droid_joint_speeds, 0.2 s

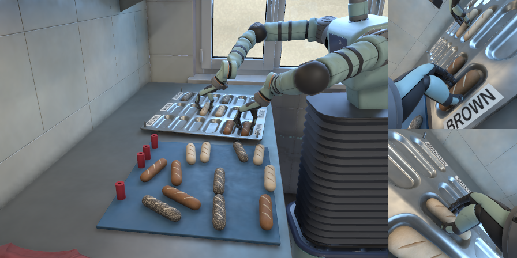R joints 94 39 -98 83 70 -71 115, 632 -103 782, 1 0 -100, 98 -21 1, 28, tips 13 18 105, 18 60 105, 3 58 105. L joints 79 56 -87 124 54 -81 112, 472 107 784, 0 0 -100, -98 20 0, 30, tips 12 -18 105, 17 -59 106, 3 -60 105. Torso joints 180. Base. Camera 620 1297 1270, 4 -92 -39, -100 -4 -1

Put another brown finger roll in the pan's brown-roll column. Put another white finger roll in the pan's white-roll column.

[0.03, 0.02, 0.01, 0.04, 0.04, -0.03, 0.00, 0.61, 0.000, 0.000, 0.000, 0.000, 0.000, 0.000, 0.000, 0.007, -0.001, 0.03, 0.03, 0.01, 0.04, 0.05, -0.02, 0.00, 0.60, 0.000, 0.000, 0.000, 0.000, -0.014, 0.000, 0.000, 0.000, 0.000, 0.000, 0.000, 0.000, 0.00]
